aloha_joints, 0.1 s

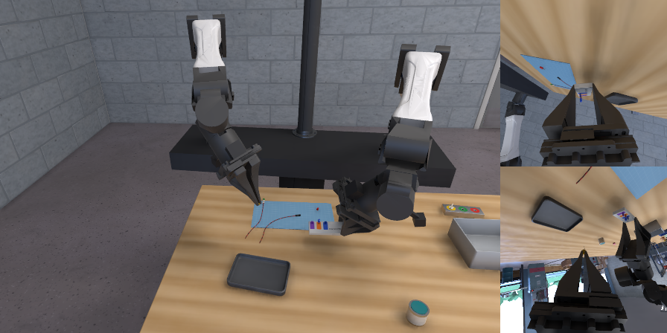R joints 16 27 87 29 62 -6, 509 -91 144, 38 60 -70, -60 74 30, 3. L joints 16 45 73 60 48 -62, 456 101 52, -17 -65 -75, 95 10 -30, 31. Camera 1057 -3 535, -86 -16 -49, -17 99 -2
[0.273, 0.794, 1.282, 1.048, 0.842, -1.080, 0.41, 0.283, 0.467, 1.524, 0.499, 1.086, -0.108, 0.05]

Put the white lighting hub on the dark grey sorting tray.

[0.317, 0.794, 1.250, 1.038, 0.842, -0.830, 0.28, 0.287, 0.473, 1.535, 0.499, 1.063, -0.108, 0.00]
